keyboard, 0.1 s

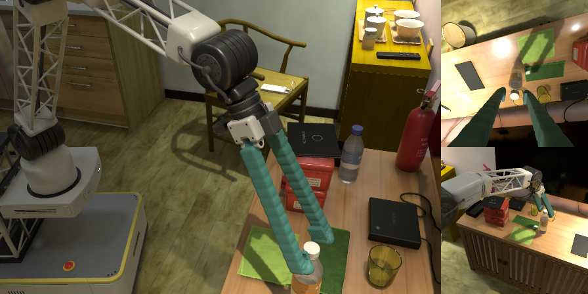R 160 628 503, 40 87 -31, 61 0 79, 65. Camera 843, -2 59 81, 100 4 0

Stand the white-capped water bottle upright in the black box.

> a1 x40
